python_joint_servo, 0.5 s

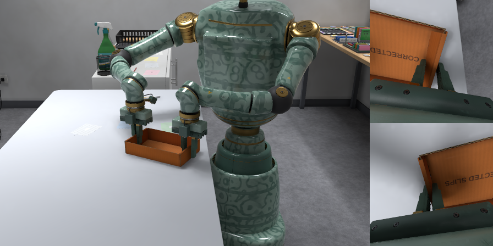R joints 70 44 -72 98 102 -107 -95, 503 -229 785, -1 1 -100, 0 100 1, 6. L joints 68 4 -69 77 95 -120 -76, 508 -13 784, 0 -1 -100, 1 100 -1, 24. Torso joints 255. Base. Camera 1640 591 1405, -81 -45 -37, -48 88 0
right.servo_j([1.216, 0.766, -1.256, 1.715, 1.783, -1.868, -1.654])
right.gripper.move(0.006)
left.servo_j([1.194, 0.072, -1.205, 1.338, 1.651, -2.090, -1.324])
left.gripper.move(0.024)
torso.move(0.255)
base.move(0.000, 0.000, 0.000)

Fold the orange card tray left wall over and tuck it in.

right.servo_j([1.218, 0.768, -1.260, 1.712, 1.783, -1.878, -1.653])
right.gripper.move(0.000)
left.servo_j([1.215, 0.069, -1.210, 1.336, 1.681, -2.119, -1.302])
left.gripper.move(0.000)
